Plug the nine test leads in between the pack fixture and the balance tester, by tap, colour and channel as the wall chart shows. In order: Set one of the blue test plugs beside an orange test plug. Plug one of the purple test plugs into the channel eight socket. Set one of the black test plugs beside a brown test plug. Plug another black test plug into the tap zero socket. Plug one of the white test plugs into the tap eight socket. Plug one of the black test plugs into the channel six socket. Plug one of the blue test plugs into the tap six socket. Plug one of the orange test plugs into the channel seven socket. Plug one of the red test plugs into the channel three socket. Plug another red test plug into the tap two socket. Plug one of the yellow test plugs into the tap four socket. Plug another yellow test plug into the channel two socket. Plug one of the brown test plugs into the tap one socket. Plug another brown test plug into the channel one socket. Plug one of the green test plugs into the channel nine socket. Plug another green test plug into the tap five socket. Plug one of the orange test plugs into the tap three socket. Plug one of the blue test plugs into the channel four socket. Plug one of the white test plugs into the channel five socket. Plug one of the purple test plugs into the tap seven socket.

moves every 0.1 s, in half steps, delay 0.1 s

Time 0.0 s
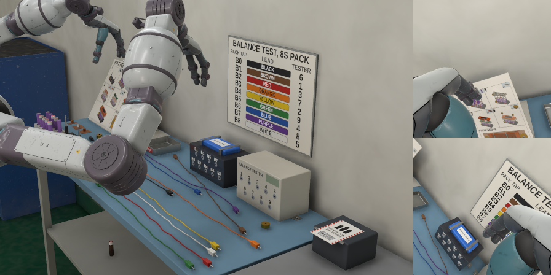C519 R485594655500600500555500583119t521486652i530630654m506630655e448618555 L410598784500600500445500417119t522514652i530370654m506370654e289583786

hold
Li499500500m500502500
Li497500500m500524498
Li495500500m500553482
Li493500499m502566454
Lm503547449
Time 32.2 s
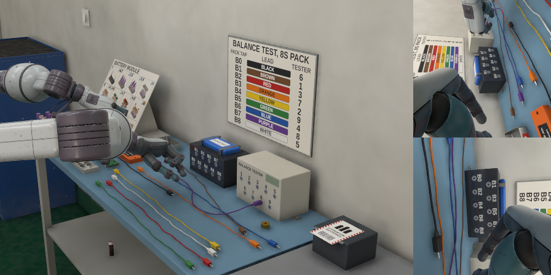C519 R474668663564562455563491577005t521540653i524576655m509554593e434598558 L425647739549561562418509556005t521460653i524424655m508445593e283622783

R470522535499538498500 L505504515500490500500
R478520531499534498500 L504506513500494500500
R485524523498530501500 L504510513
R490522516498520501500 L503510510
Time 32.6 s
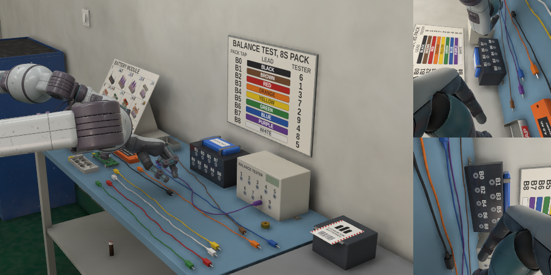C519 R469672668552562441579491561005t521540653i524576655m509554593e436600578 L426648742546561564415509552005t521460653i524424655m508445593e284623783

R496520511499510498500 L502508504
R500512504
hold
hold
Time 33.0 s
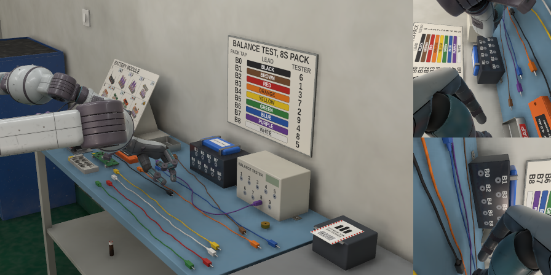C519 R468676669548561437583491555005t521540653i524576655m509554593e436602582 L426649742546561564415509552005t521460653i524424655m508445593e283623783

hold
R500512500
R502526499
R504532498498502501500
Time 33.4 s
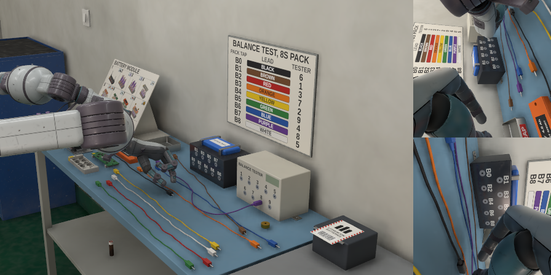C519 R468679669548561437583491555005t521540653i524576655m509554593e436603582 L426649742546561564415509552005t521460653i524424655m508445593e283623783

R502528499e503522501
R500522500500500500500e502518499
R500520500
R500516500
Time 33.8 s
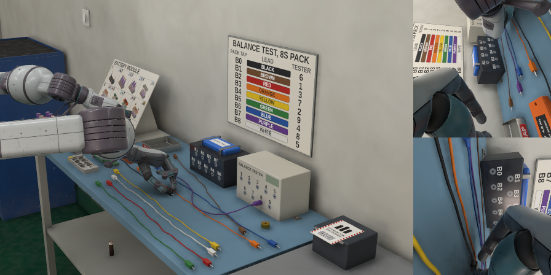C519 R468684669548561437583491554005t521540653i524576655m509554593e437607583 L426649742546561564415509552005t521460653i524424655m508445593e283623783

R500514500
hold
Rt502500500
Rt503499500
hold
Rt503501501i501497500
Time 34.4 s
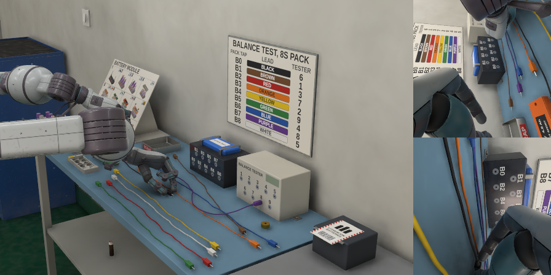C519 R468685669548561437583491554005t519540653i523577655m509554593e437607584 L426649742546561564415509552005t521460653i524424655m508445593e283623783

Rt502504501i501494500
Ri501494500
Rt502506500i501492500
Rt502507500i501496499
Rt502507499
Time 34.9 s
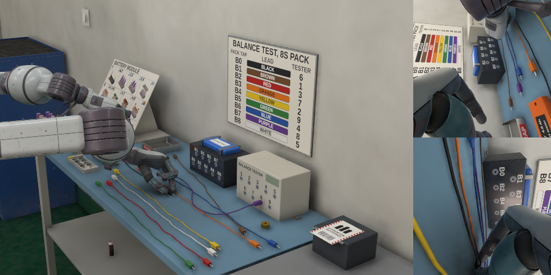C519 R468684670548561437583491554000t520544654i524574657m509554593e437607584 L426649742546561564415509552005t521460653i524424655m508445593e283623783

R501508497t502506498i502488497m500500499
Rt503513495i503479494m500500496
Rt504520493i505472491
Rt504521492i505471489m500500496
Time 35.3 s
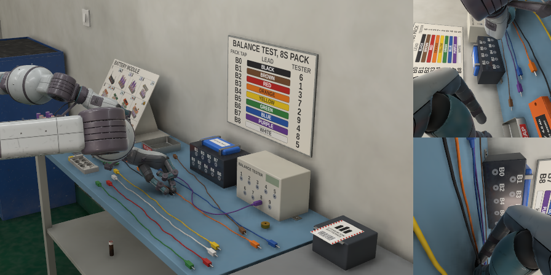C519 R468684670548561437583490555000t520547653i524573656m509554590e437607584 L426649742546561564415509552005t521460653i524424655m508445593e283623783

Rm500500496
Rm500500496
R496516500m500500496
R493512490m500500496
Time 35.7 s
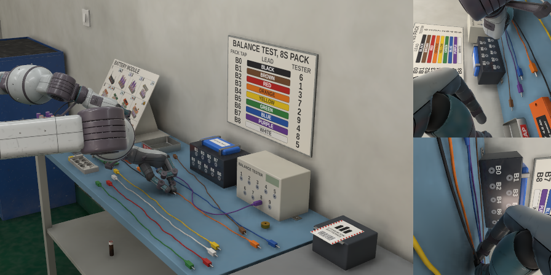C519 R469683669549560437584489554000t519549652i531573657m509554585e437607584 L426649742546561564415509552005t521460653i524424655m508445593e283623783

R490500476
R489480447m500500496
R494460420 L501500497500498500500
R505452406 L504498489500494500500
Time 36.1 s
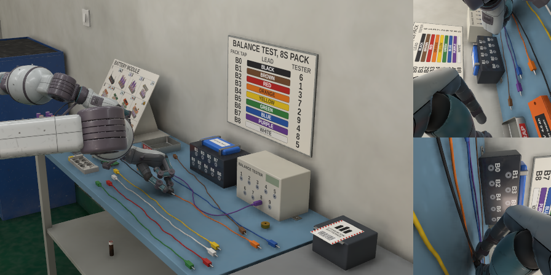C519 R467679660549561437583490555000t517549652i533570656m509555580e436603573 L426650743546561564415509552005t521460653i524424655m508445593e283623783

R517458404i496476490m500501498e488484394 L507500479500488500500
R531474406499502503500e485494389 L515504463501478502500
R543486407 L523508448501470502500
R550494408501498502500t507516495i497478491 L527510442500464500500
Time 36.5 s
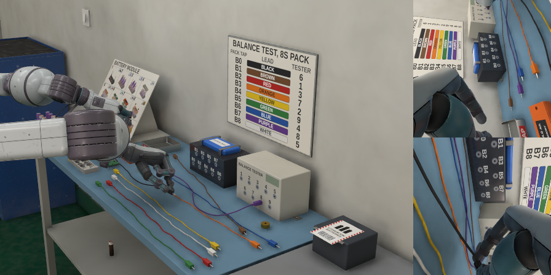C519 R473672640548561437583491555000t516549652i531570656m509556578e433601551 L429650736536562570408509539005t521460653i524424655m508445593e296625779

R554498411500494500500t506510497i496484494 L525510443502462499500e611502454
R553502409500490500500t506509498i496486495e463510391 L523512444503462501500
R554500411500488500500e458520389 L523514444503462501500
R554504411500488500500t505515496i501483494 L524520445501462502500
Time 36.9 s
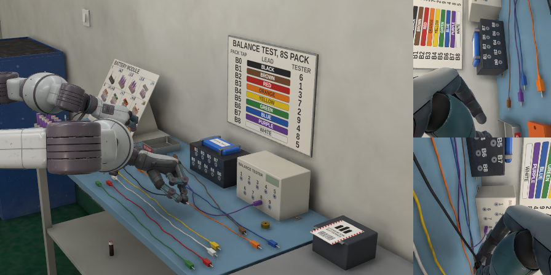C519 R483671623551561439580491559000t517545653i525570656m509556578e426602528 L432652726519562576402509517005t521460653i524424655m508445593e319626769

R555502412500486500500t504518494i503481493 L525518447501464502500
R555502412500486500500t503520493i503479492 L524518450503464501500
R554500411501486502500t503522492i503477491 L522518449502462499500
R556500410501484502500t504523492i503475490 L522522449502462499500
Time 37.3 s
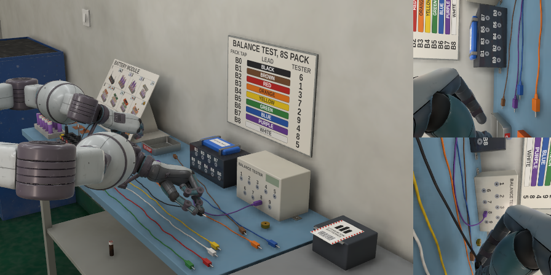C519 R496672605556561444575492566000t516545653i525570656m509556578e415606509 L436656715498562579401509491005t521460653i524424655m508445593e338630754

R554502411502484499500e436536416 L524524450501464502500e579500420
R554504411502486499500t505522492 L523528448501464502500e576434424
R554504411500486500500 L522528451501464502500e575376418
R555498412500486500500 L522528454503464501500e568374408
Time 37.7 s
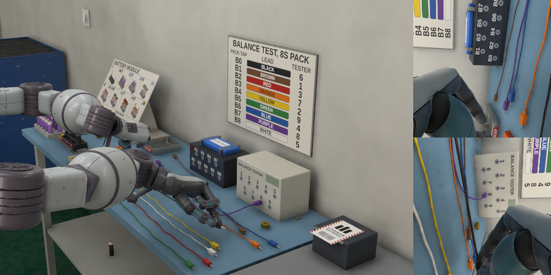C519 R509672584562561451567492574000t514546652i525570656m509556578e403613493 L441662703474561575408509462005t521460653i524424655m508445593e354618737

R555500412502486499500 L522534454500466500500e560408401
R551500419502488499500 L520544454497476499500e545464420
R543502429502492499500t505521493 L516550461497488499500e530506445
R532500453500494500500 L508546476497496499500
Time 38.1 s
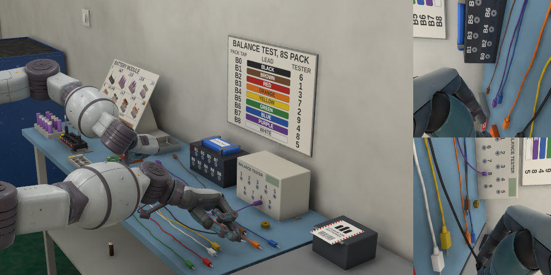C519 R519672568566561456561491579000t513546652i525569656m509556578e394617486 L444670695462561570416509446005t521460653i524424655m508445593e365608720

R520498472500496500500 L504530489
R509498487t505516495i503481493 L501516497
Rt507510498i502488496
L500500500500500500500
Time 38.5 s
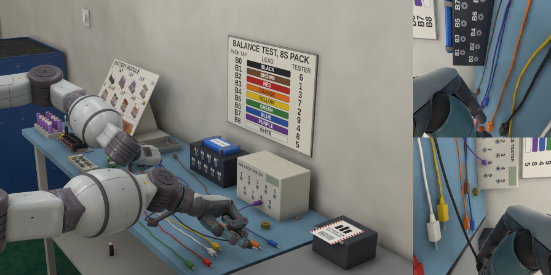C519 R523672563566561457559491580000t512546652i525569656m509556578e393617485 L445675693461561569417509445005t521460653i524424655m508445593e366611718

hold
R500500500t505512497
hold
L499506494500508500500e496508509
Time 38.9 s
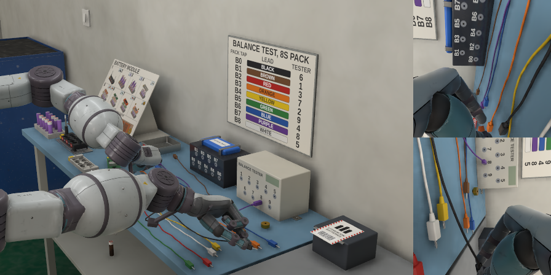C519 R523672563566561457559491580000t514545653i526569656m509556578e393617484 L445675693461561569417509445005t521460653i524424655m508445593e366611718

L496514484500520500500e490524521
L495522485500522500500e489530523
L496524493500512500500
L500526500
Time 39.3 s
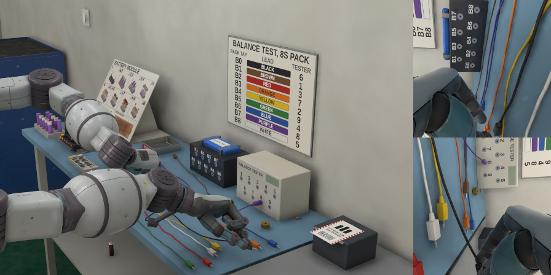C519 R523672563566561457559491580000t514545653i526569656m509556578e393618484 L444679690470561573411509455005t521460653i524424655m508445593e364616722

L502522499
L500518500
L500514500e497520504
L500510500e497522504
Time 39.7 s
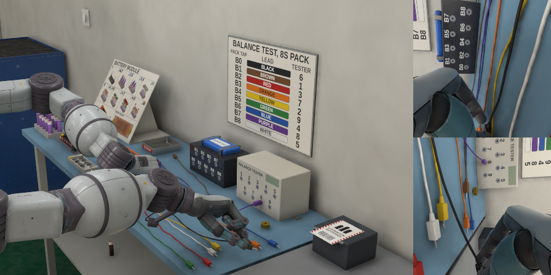C519 R523672563566561457559491580000t514545653i526569656m509556578e393618484 L445683690470561573411509455005t521460653i524424655m508445593e365619721

hold
hold
Lt503498500i500501500
Lt502495500i500504500
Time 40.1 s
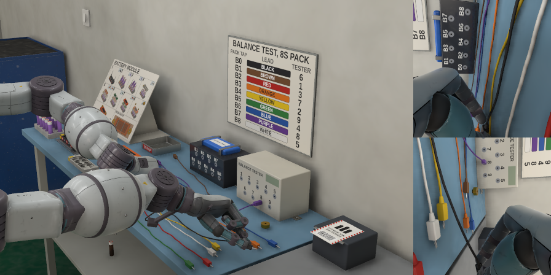C519 R523671563566561457559491580000t514545653i526569656m509556578e393618484 L445683690469561573411509455005t519460653i524424655m508445593e364620721

hold
L499506503t502495500i500505500
Lt502495500i501506500
Lt502495500i501504500
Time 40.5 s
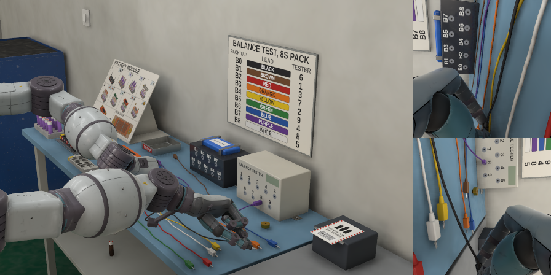C519 R523671563566561457559491580000t514545653i526569656m509556578e393618484 L445683690470561573411509455000t520456653i524426656m508445593e364620721

Lt502494499i501507498
Lt503485496i503516495m500500496
Lt504478492i504524491
Lt504477492i505525491m500500496
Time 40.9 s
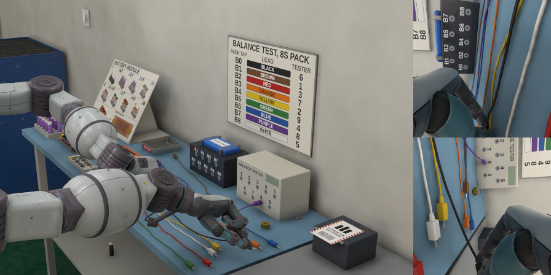C519 R523671563566561457559491580000t514545653i526569656m509556578e393618484 L445683690470561573411509455000t520453653i524427656m508445589e364620721

Lt504478492m500500496
Li504525491m500500496
Lm500500496
L499506498m500500496
